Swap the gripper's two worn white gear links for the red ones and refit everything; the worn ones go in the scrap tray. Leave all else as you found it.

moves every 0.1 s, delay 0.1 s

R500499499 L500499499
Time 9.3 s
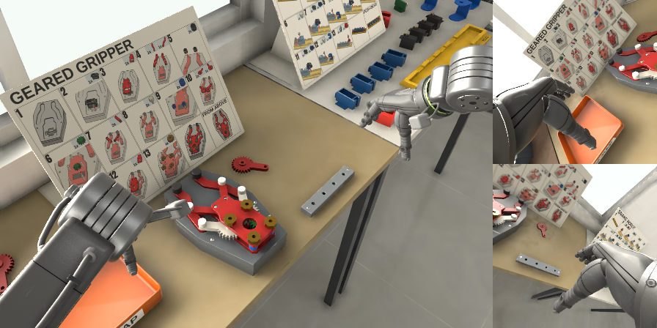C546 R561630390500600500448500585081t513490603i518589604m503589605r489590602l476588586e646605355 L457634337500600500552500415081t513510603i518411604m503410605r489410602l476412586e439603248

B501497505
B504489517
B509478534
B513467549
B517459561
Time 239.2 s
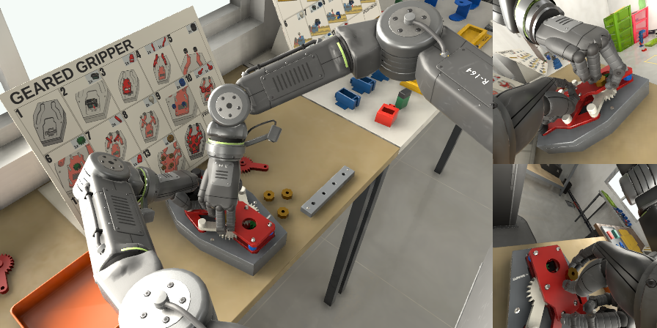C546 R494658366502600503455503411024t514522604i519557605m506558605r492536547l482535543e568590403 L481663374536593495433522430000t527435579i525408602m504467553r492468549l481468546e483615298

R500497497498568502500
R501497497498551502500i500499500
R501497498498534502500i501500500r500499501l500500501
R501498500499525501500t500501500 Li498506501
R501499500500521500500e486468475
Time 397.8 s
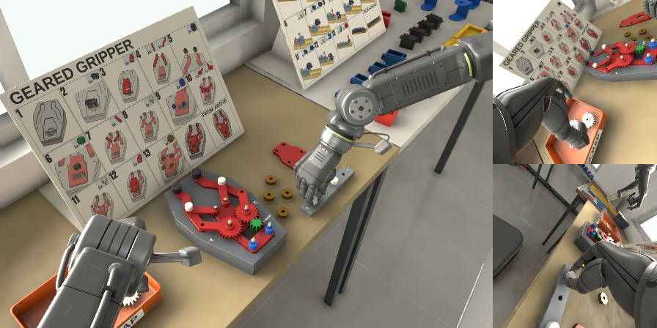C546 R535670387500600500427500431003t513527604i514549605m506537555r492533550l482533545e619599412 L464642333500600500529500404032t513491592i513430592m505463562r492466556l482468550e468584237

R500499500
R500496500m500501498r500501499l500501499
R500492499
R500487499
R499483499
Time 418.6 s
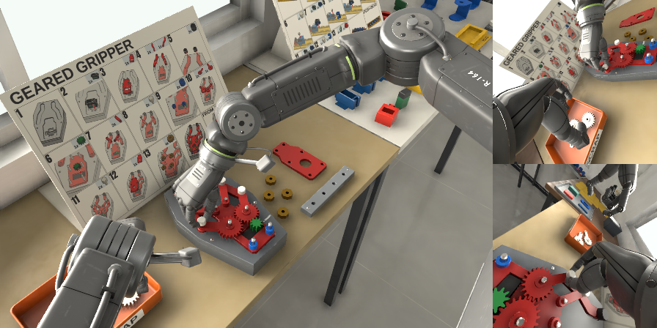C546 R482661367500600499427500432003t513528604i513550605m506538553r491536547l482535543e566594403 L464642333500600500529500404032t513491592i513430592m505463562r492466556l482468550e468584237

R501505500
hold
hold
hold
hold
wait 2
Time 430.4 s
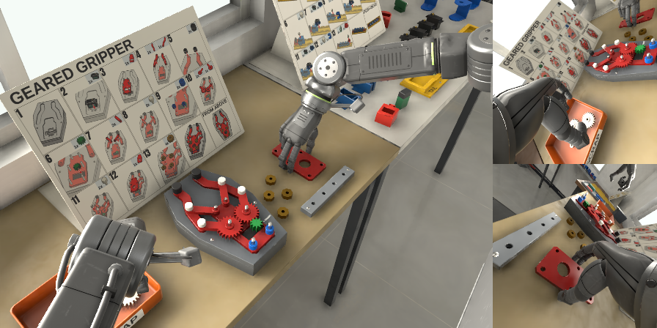C546 R530674419499600500433499426059t513504604i520576606m505576605r492534555l482533550e609604413 L464642333500600500529500404032t513491592i513430592m505463562r492466556l482468550e468584237

Rt500504500i499500500m500499500
Rt500509500i499498500m500497500r500500499l500500499
Rt500513499i499496500m500495499r500500497l500500498
Ri500495500l501500498
Rt500513499i500493500m500493499l501500498
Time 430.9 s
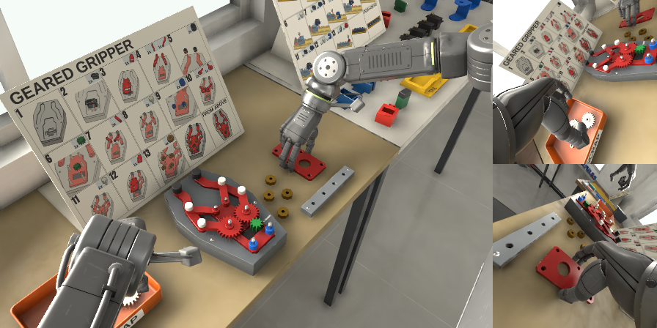C546 R531674419500600500433500426056t513507604i520575605m505575605r492534553l482533548e609604413 L464642333500600500529500404032t513491592i513430592m505463562r492466556l482468550e468584237

Rr500500498l501501498
Rm500492500r500500498l500500498
R501495499r500500498l500500498
R500491499
R499483497r500500498l500501498
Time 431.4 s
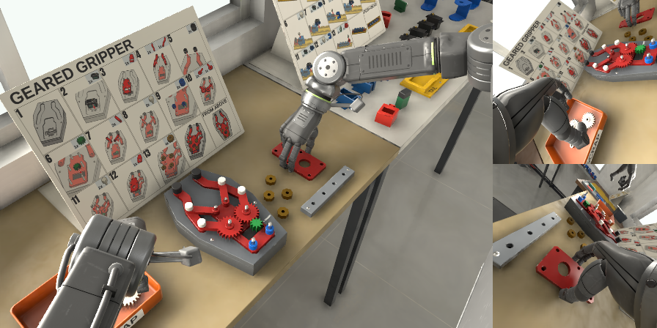C546 R531673419500600500433500426055t513507604i520575605m505575605r492534550l482533545e609604413 L464642333500600500529500404032t513491592i513430592m505463562r492466556l482468550e468584237

R497476492
R489470480500499500500
R481468467r500501499l500501499e493485501 Le500499501
R473468455e486485501
R471469450e482484501
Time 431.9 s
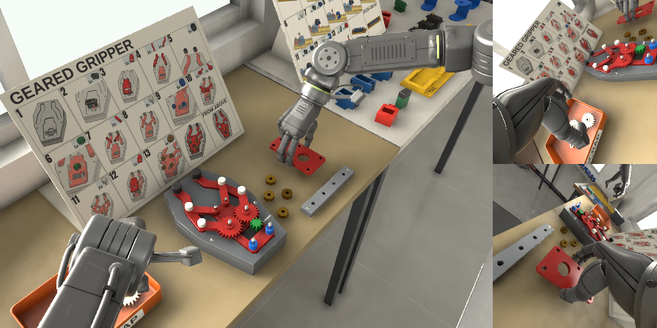C546 R526662411500600500433500425055t513507604i520575605m505575605r492534548l482535543e609599413 L464642333500600500529500404032t513491592i513430592m505463562r492466556l482468550e469584237

R471471450t501513499r499501499e481485500
R473474452e478487500
R475480456e478488499
R475485457
R474492454
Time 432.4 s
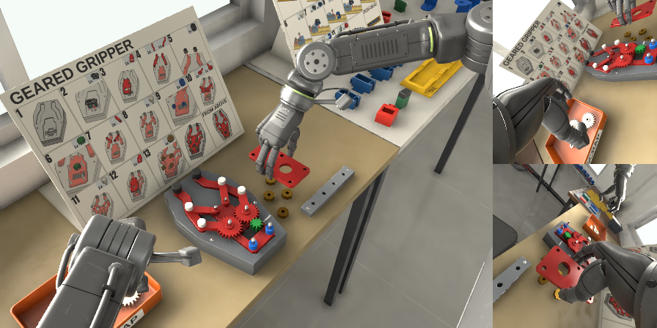C546 R516653394500600500433500425055t513507604i520575605m505575605r491535547l482535543e601594413 L464642333500600500529500404032t513491592i513430592m505463562r492466556l482468550e469583237

R471496449
R469500446e460493494
R469502447e456491491
R475504456
R483506469
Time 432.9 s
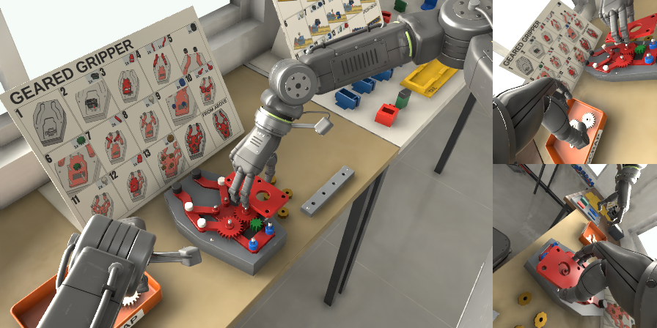C546 R504652374500600500433500425055t513507604i520575605m505575605r491535547l482535543e586590410 L464642333500600500529500404032t513491592i513430592m505463562r492466556l482468550e469583237

R491505483
R497503492
hold
hold
hold
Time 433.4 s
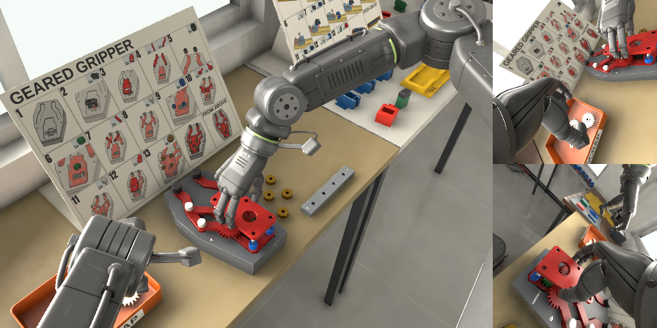C546 R500654368500600500433500425055t513507604i520575605m505575605r491535547l482535543e582590409 L464642333500600500529500404032t513491592i513430592m505463562r492466556l482468550e469583237

hold
hold
R501499500
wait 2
R502502501
R502505502
R502507502500499500500
R502506501
R501506500
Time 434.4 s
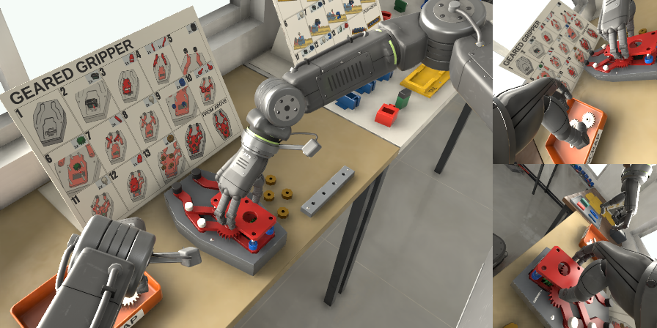C546 R501656369500600500434500425055t513507604i520575605m505575605r491535547l482535543e582592409 L464642333500600500529500404032t513491592i513430592m505463562r492466556l482468550e469583237

R501505499
hold
hold
hold
hold
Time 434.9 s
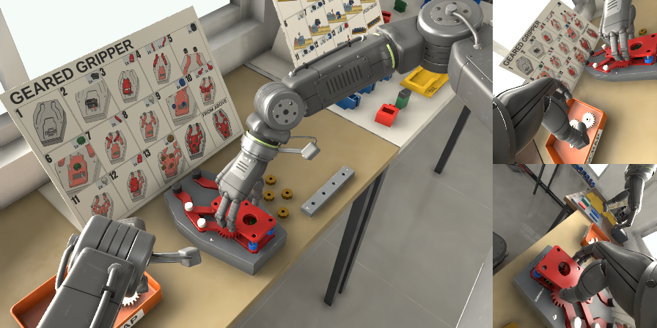C546 R501657369500600500434500425055t513507604i520575605m505575605r491535547l482535543e582592409 L464642333500600500529500404032t513491592i513430592m505463562r492466556l482468550e469583237

R501501500
R501503500
R501505500
R501505499
R501505499
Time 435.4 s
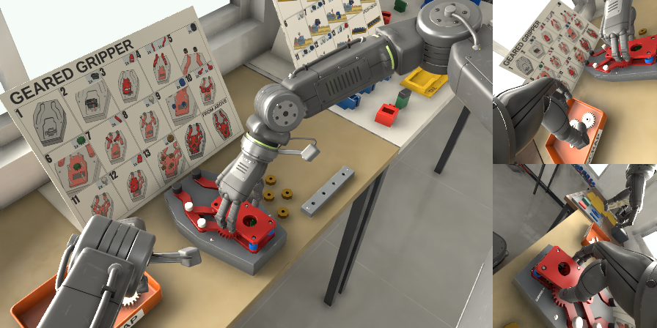C546 R501659369500600500434500425055t513507604i520575605m505575605r491535547l482535543e582593409 L464642333500600500529500404032t513491592i513430592m505463562r492466556l482468550e469583237

R501505499
hold
hold
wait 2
Lt512493502i500495501m500500505r500500501l500500501
Lt533478502i502475503m499491527r500500514l500500504
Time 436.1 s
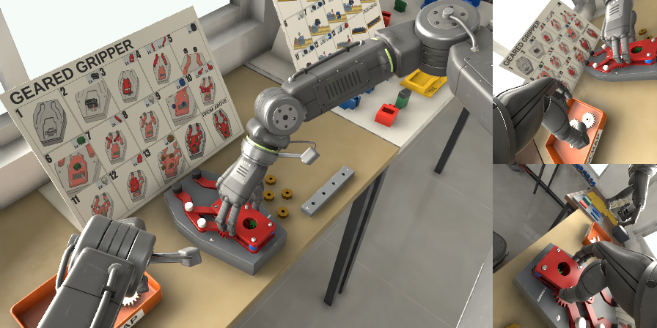C546 R501660369500600500434500425055t513507604i520575605m505575605r491535547l482535543e582594409 L464642333500600500529500404032t514491592i513430592m505463563r492466556l482468550e469583237

Lt543460492i506461497m498455542r497477541l497493525
Lt533447478i506461489m499418523r494434538l489464537
Lt507445470i507475487m500420494r494418512l481437520
Lt492460475i505489492r497437485l487439496
Lt488478486i503498498m500491493r500480490l495470489
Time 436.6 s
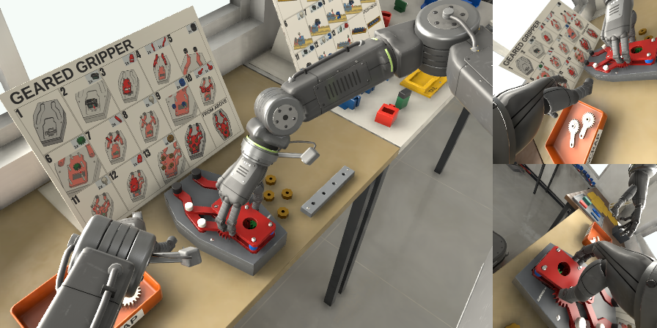C546 R501660369500600500434500425055t513507604i520575605m505575605r491535547l482535543e582594409 L464642333500600500529500404035t560428570i520381583m504380594r485395596l467420587e469583237

Lt492493498i502504504m500507505r500497497l500490492
Lt494504508i502508508m500543517r501519511l501504503
Lt490512514i502518514m501579497r504563507l506535511
Lt482517514i502520514m501576462r506580475l514564493
Lt482513508i501515509m499544452r505557453l514557468
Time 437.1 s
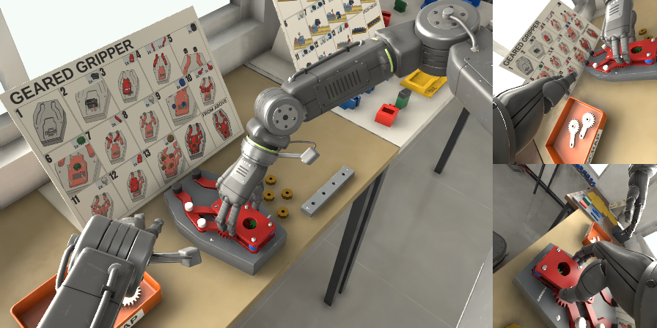C546 R501660369500600500434500425055t513507604i520575605m505575605r491535547l482535543e582594409 L464642333500600500529500404000t544423574i524394595m505442600r488430601l468426587e469583237

Lt487508503m500511469r502521459l513527462
Lt495503500i500505502l504503477
Lt499502501m500500494r500500495l501500491
Rt500510500i500495500m500494499r500501499 L501500501r500499495l500500496
Rt500503500i500498500m500498500r500501500 L504501507500504498500t500501500
